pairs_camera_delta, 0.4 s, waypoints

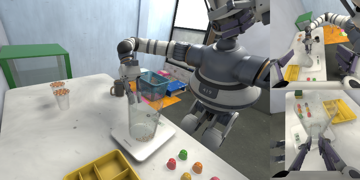R 2 37 563, 20 95 -24, -93 11 -36, 21. L 245 -193 422, -70 17 69, 71 2 71, 120. Camera 416, 7 -88 -47

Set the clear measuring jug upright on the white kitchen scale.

R: position x=-1 y=+9 z=+4 rotation rx=-0.2 ry=+0.0 rz=-0.1 grip=-20
